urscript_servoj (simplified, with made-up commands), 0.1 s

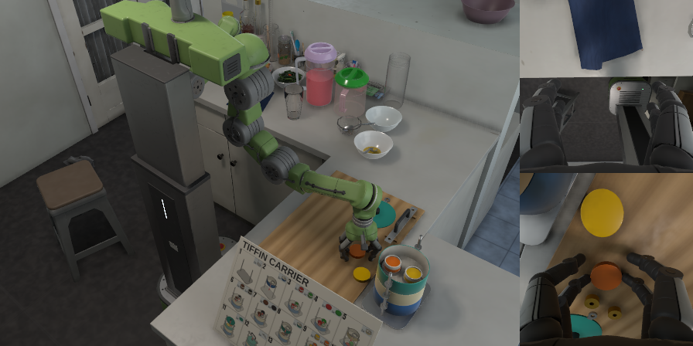R joints 88 -13 60 58 132 132 -86, 96 -614 25, 0 0 -100, -64 77 0, 58, tips 19 -37 146, 18 37 146, -18 32 148, -18 -33 148. L joints 10 -25 90 52 70 -160 150, 459 263 151, 0 0 -100, 0 -100 0, 126, tips 18 74 147, 18 -74 147, -18 -74 147, -18 74 147. Torso joints 701. Base. Camera -818 -1088 1253, 54 52 -66, 66 -75 -5
right: servoj([1.5356, -0.2182, 1.0393, 1.0060, 2.3000, 2.3040, -1.5060])
right: rq_move(137)
right: set_thumb([0.019, -0.037, 0.146])
right: set_index([0.018, 0.037, 0.146])
right: set_middle([-0.018, 0.032, 0.148])
right: set_ring([-0.018, -0.033, 0.148])
left: servoj([0.1730, -0.4412, 1.5739, 0.9095, 1.2255, -2.7868, 2.6236])
left: rq_move(0)
left: set_thumb([0.018, 0.074, 0.147])
left: set_index([0.018, -0.074, 0.147])
left: set_middle([-0.018, -0.074, 0.147])
left: set_ring([-0.018, 0.074, 0.147])
set_torso([0.701])
set_base([0.000, 0.000, 0.0000])

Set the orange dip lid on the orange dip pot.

right: servoj([1.5343, -0.2286, 1.0864, 0.9983, 2.2657, 2.3542, -1.5388])
right: rq_move(136)
right: set_thumb([0.019, -0.037, 0.147])
right: set_index([0.018, 0.038, 0.146])
right: set_middle([-0.018, 0.028, 0.148])
right: set_ring([-0.018, -0.029, 0.148])
set_base([0.000, 0.000, 0.0005])
